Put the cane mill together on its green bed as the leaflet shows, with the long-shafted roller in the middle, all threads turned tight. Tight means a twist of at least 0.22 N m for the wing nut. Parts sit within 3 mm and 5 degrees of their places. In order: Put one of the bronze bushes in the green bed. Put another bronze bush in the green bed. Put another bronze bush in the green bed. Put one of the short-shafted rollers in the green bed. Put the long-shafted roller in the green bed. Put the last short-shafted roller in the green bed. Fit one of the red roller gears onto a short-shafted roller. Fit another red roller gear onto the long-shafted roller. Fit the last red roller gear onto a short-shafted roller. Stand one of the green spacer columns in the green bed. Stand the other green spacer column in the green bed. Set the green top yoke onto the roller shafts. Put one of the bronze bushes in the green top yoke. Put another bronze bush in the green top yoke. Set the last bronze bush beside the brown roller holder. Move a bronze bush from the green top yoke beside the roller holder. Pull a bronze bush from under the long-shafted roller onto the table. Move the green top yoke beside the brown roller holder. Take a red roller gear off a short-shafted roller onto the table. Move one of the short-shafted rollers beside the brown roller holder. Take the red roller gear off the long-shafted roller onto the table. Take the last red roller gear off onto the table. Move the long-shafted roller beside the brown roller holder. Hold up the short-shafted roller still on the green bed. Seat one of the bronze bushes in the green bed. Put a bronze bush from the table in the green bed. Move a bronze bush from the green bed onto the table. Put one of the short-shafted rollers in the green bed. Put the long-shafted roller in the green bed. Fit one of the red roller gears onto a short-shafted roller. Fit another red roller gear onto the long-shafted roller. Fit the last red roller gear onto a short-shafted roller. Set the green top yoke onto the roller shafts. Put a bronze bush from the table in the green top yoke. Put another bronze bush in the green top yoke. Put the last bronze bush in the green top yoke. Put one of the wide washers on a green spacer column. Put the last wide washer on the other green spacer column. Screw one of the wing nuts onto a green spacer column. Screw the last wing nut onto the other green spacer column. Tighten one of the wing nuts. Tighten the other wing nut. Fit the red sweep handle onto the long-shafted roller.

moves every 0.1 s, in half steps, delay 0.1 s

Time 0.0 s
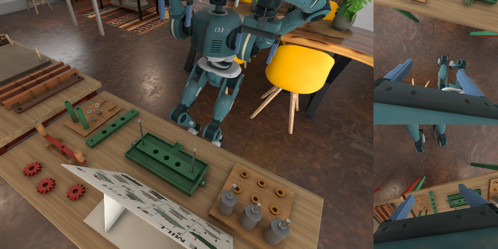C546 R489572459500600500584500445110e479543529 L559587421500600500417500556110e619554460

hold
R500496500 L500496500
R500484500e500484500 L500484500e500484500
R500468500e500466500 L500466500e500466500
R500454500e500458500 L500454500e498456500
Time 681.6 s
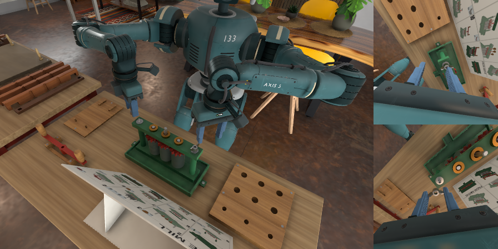C546 R456617377499600500559500419037e411578435 L516615347500600499408499460052e591569354

R506506494500488500500 L470510497500458502500
L484508499500476502500
L492508500500488500500
hold
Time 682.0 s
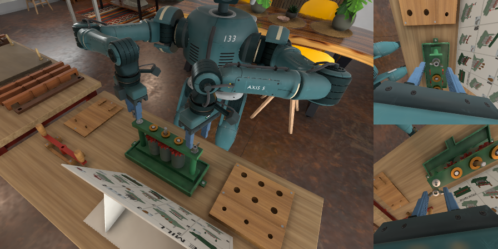C546 R458617375499600500568500426037e412578432 L508617347500600499427499432052e583569354

R500502500
hold
hold
hold
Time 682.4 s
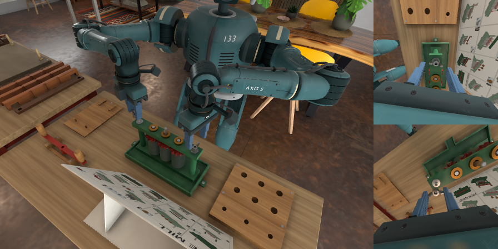C546 R458618375499600500567500426037e412579433 L508617347500600499428499430052e583569354

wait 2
R502500500 L500502498
R504500502 L500506498500502500500
R506502504 L500508500
R508504504498500500500 L500510500500504500500
R508504504 L500510500
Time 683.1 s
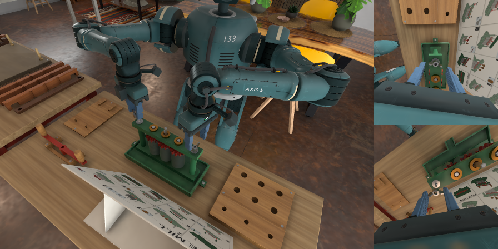C546 R459618376499600500568500426037e412579432 L508618347500600499428499431052e583569354

R508504504 L500510500
R506504504 L500510500
R504508502 L500510500
R500510500 L500510500
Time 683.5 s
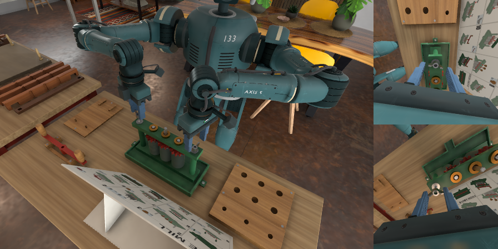C546 R460619376499600499568500426037e412579432 L508621347500600499427499432052e583570354

R500510500 L500510498
R500510500 L500510498
R500510500 L500510500
R500508500 L500508500
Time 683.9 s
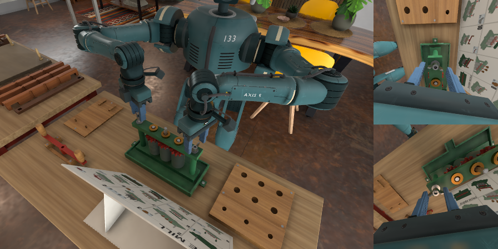C546 R461621377499600499568500426037e412580432 L508623346500600499427499432052e583572353

R500508500 L500508500
R500510500
R500510500
R500506500 L500500500
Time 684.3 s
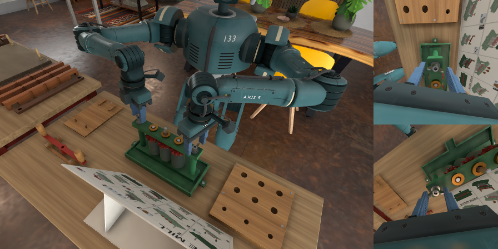C546 R460623376499600499567500426037e412581433 L508624346500600499427499432052e583572353

hold
hold
L500500500500500500460
L500500500500500500460
L500500500500500500460
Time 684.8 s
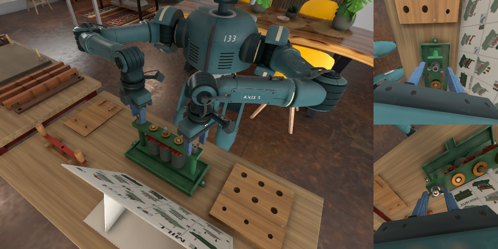C546 R460623376499600499567500426037e412581432 L508624346500600499427499432048e583572353

L500500500500500500461
hold
hold
R502504502500504498500 L500500500500504500500
R502504502500522498500 L500500500500522500500
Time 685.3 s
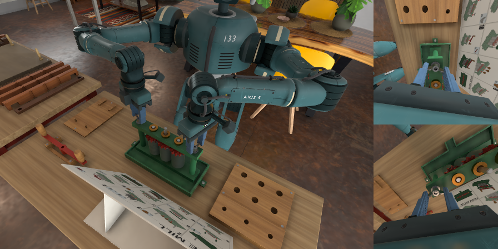C546 R460623376499600499567500426037e412581432 L508624346500600499427499432037e583572353

R502504500500544498500 L500500500498546500500
R502504500500576498500 L500500500498576500500e502500500
R502504500500602498500 L500500500498600500500
R500504500500614498500 L500502500498612500500
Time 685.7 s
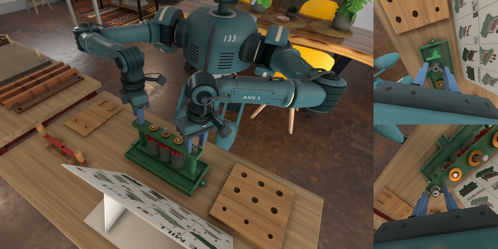C546 R460623376499600499540499408037e412581432 L508624346500600499408499460037e583573353

R500504500498616498500 L500502500498616500500
R500504500498618498500e498494502 L500502500498616500500e502504500
R500506500498618498500 L502502500498616500500
R500506500498616498500 L502502500498616498500
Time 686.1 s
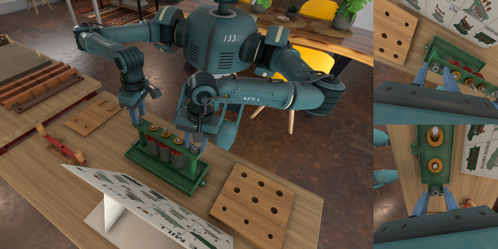C546 R460623376499600499457499410037e412580432 L507624346499600499409500542037e583575353

R500506500500616500500 L502502500498616498500
R500506502500618500500 L502502500498616498500e500502500
R500506502500618500500e498490504 L502502500498616498500
R500506502500616500500 L502502498496616498500
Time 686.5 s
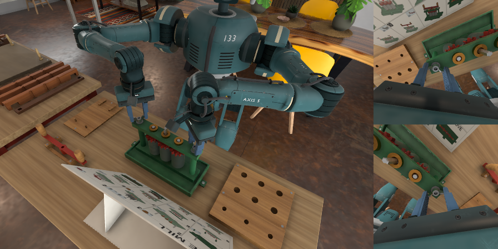C546 R460623376500600499404499473037e412579433 L507624347498600500473500596037e583576353

R500506502500616498500 L502504498496616498500
R500506502500616498500 L502504498496614498500
R500506502500618498500 L502504498496616498500
R500506502500618498500 L502504498496616500500e502502500
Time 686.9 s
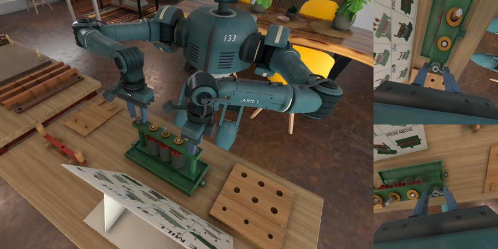C546 R460624376499600498417500556037e412578433 L507625347499600500556500583037e583578352

R500508502500614498500e498494504 L502504498496610500500
R500508502500590498500e498494504 L502504496496588500500
R500508502500564498510e498496504 L502504496498562502510
R500506502500534498508 L502504496498532502508
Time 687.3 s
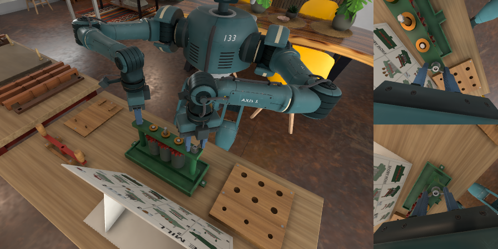C546 R460624376499600499486501599037e412576433 L507625347500600499599500514037e583578352

hold
R500500500 L498500500500502500500
R500500500500494500500 L498498500500494500500
R500500498500466500500 L500500500500466500500
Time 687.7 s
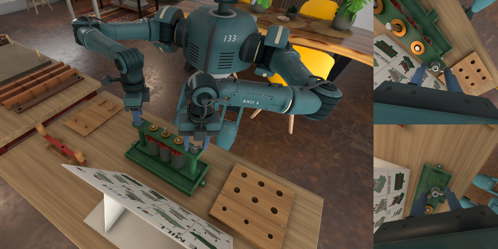C546 R460624377500600499496501600045e412576434 L508625346499600499600501505045e583579352

R502500498500434500500 L500500500500434500500
R502500500500408500500 L500500500500408500500
R500500500500392500500 L500500500500392502500e500494500
R500500500500384502500 L500500500502384502500
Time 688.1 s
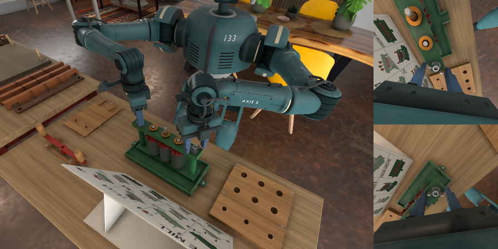C546 R460624376500600499454501589045e412577433 L508625346500600499588501547045e583579352

R500498500500382502500 L500498500502382502500e504488502
R500500500500382500500 L500500500502380500500
R500500500500382500500 L500498500502382500500
R500500500500382500500e500500500 L500500500502382500500
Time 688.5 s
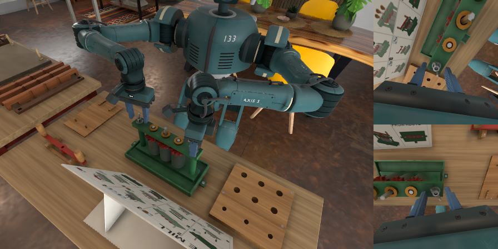C546 R460624376500600499402500522045e412579433 L508625346499600499521501598045e583577353

R500500500500382502500 L500500500502382500500
R500500500500382502500 L500500500500382500500e500488502
R500500500500382500500 L500500500500382500500
R500500500500382500500 L500500502502382502500
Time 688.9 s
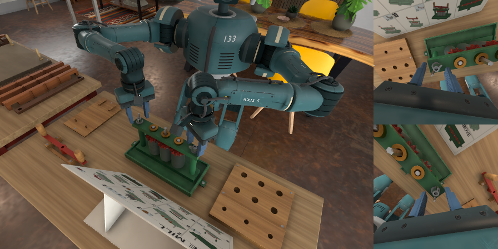C546 R460624376499600499421499438045e412580433 L508625346500600499438501578045e583576353

R500498500500384500500 L500500500502384502500
R500500500500398502500e500498500 L500500500502398500500e498492500
R500500500500416502460 L500500500500418500460
R500500500500452500460 L500500500500452500460
